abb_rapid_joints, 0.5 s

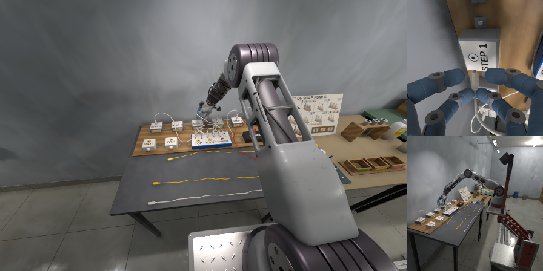R joints -2 61 71 -137 -34 -28, 996 129 126, 32 40 -86, -95 11 -30, 22, tips 18 -19 131, 18 19 130, -18 8 146, -18 -9 146. Torso joints 517. Base. Head -6 45. Camera 231 182 692, 71 -7 -70, -10 -100 0
MoveAbsJ [-2.4,61.4,70.8,-136.9,-34.5,-28.0], vmax, fine, tool0;
g_MoveTo 22.4;
Set_thumb [18.4,-19.2,130.7];
Set_index [18.4,19.2,130.4];
Set_middle [-18.4,7.8,145.9];
Set_ring [-18.4,-9.0,146.1];
Set_torso [517.3];
Set_base [0.0,0.0,0.0];
Set_head [-5.7,44.7];

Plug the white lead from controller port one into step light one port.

MoveAbsJ [0.5,67.2,59.8,-134.4,-46.9,-10.8], vmax, fine, tool0;
Set_thumb [18.4,-19.3,130.8];
Set_index [18.4,19.6,130.5];
Set_middle [-18.4,-5.9,139.1];
Set_ring [-18.4,3.7,140.2];
Set_head [-5.8,44.7];
